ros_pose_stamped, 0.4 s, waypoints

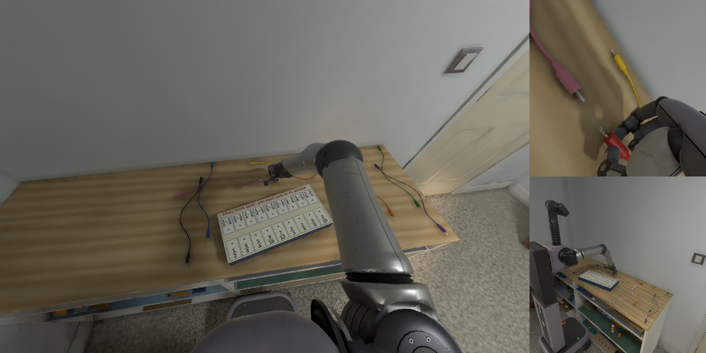R 623 -120 8, 0 0 -100, 98 22 0, 0, tips 14 30 89, 16 47 91, 5 37 56, -8 34 50. Base. Head -8 52. Camera 126 -12 679, 61 -9 -79, -14 -99 0
pose: {position: {x: 0.6235, y: -0.1200, z: 0.0078}, orientation: {x: 0.626, y: 0.780, z: -0.002, w: 0.001}}
gripper: {position: 0.0000}
thumb: {thumb_x: 0.0141, thumb_y: 0.0295, thumb_z: 0.0892}
index: {index_x: 0.0159, index_y: 0.0474, index_z: 0.0909}
middle: {middle_x: 0.0052, middle_y: 0.0367, middle_z: 0.0557}
ring: {ring_x: -0.0083, ring_y: 0.0339, ring_z: 0.0503}
base: {forward: 0.0000, left: 0.0000, turn_left: 0.000}
head: {pan: -0.140, tilt: 0.909}

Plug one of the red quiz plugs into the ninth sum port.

pose: {position: {x: 0.6237, y: -0.1126, z: 0.0543}, orientation: {x: 0.590, y: 0.807, z: 0.000, w: 0.004}}
thumb: {thumb_x: 0.0171, thumb_y: 0.0445, thumb_z: 0.0812}
index: {index_x: 0.0187, index_y: 0.0325, index_z: 0.0813}
middle: {middle_x: 0.0052, middle_y: 0.0367, middle_z: 0.0537}
ring: {ring_x: -0.0083, ring_y: 0.0349, ring_z: 0.0483}
base: {forward: 0.0000, left: -0.0001, turn_left: -0.001}
